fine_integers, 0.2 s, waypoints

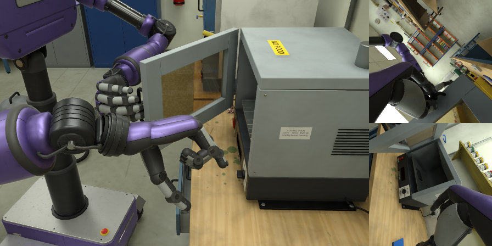R 876 -522 238, 61 -4 -79, 45 84 31, 81, tips 26 9 218, 26 154 220, 10 77 130, -17 71 116, -37 69 104. L 619 -264 257, 90 -40 19, 40 92 1, 0, tips 26 -69 216, 37 -91 218, 7 -94 219, -22 -98 213, -48 -94 191. Camera 988 -1104 772, -22 82 -53, 97 25 -1
87649,-52231,23790,7283,23899,1963,8080,2646,856,21761,2622,15444,21955,1035,7668,12975,-1744,7061,11588,-3730,6868,10405,61864,-26409,25691,2911,13579,-3390,0,2582,-6916,21647,3662,-9073,21760,717,-9427,21886,-2205,-9757,21295,-4766,-9417,19148

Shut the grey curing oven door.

87938,-54956,24067,8196,23973,1733,8072,2640,880,21762,2622,15440,21957,1082,7641,12924,-1754,7074,11547,-3678,6862,10412,66390,-29096,25731,2265,13807,-2711,0,2845,-9131,20816,3530,-8191,21382,785,-8857,21569,-2135,-9446,21195,-4809,-9502,19148
